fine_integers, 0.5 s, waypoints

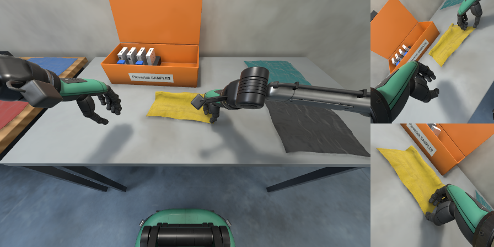R 491 -90 23, 1 -1 -100, 97 25 0, 26, tips 15 27 124, 21 67 125, 4 67 125, -12 68 122, -28 70 109. L 427 215 100, -1 0 -100, -91 42 1, 26, tips 15 -26 124, 21 -67 125, 4 -68 125, -12 -68 122, -28 -70 109. Base. Head 0 38. Camera 197 0 369, 60 0 -80, 0 -100 0
49113,-9026,2263,19149,24765,-90,2581,1492,2666,12424,2115,6748,12505,393,6745,12518,-1249,6757,12180,-2763,6966,10936,42696,21499,9980,16812,-26439,-88,2611,1494,-2610,12405,2122,-6677,12537,393,-6765,12509,-1249,-6827,12165,-2776,-7003,10919,0,0,0,-7,6649

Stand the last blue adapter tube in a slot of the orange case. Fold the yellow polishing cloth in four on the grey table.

49163,-8988,1429,19149,24768,-93,2613,1500,2708,12439,2113,6754,12504,397,6689,12520,-1246,6764,12177,-2759,6984,10937,42698,21501,9975,16811,-26438,-88,2660,1505,-2586,12408,2124,-6717,12606,395,-6771,12506,-1273,-6863,12163,-2774,-6961,10846,-5,-3,-2,12,6654
